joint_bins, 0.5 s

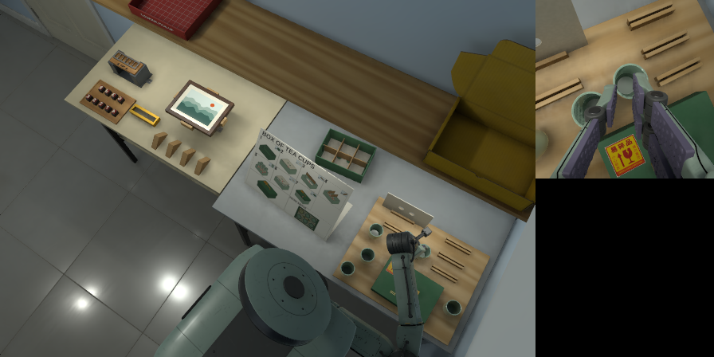R joints 93 97 -71 134 80 -89 -121, 625 -199 134, 43 -25 -87, -32 -94 11, 17. Torso joints 609. Base. Camera 39 -130 1763, 25 30 -92, 65 -76 -7

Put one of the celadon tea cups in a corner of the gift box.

128 127 126 124 131 127 123 36 128 128 128 128
